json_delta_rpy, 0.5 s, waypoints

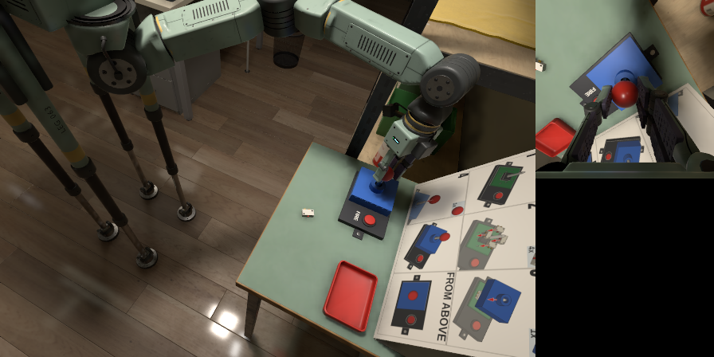R 833 164 108, 0 -1 -100, 58 81 0, 33. Base. Camera 757 -350 617, -23 55 -80, 87 49 8

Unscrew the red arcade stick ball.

{"arm": {"position": {"x": 0.7, "y": 1.1, "z": 3.3}, "rotation": {"roll": 0.0, "pitch": -0.5, "yaw": -34.3}, "grip": 0.36}, "base": {"forward": -0.1, "left": 0.2, "turn_left": 0.0}}
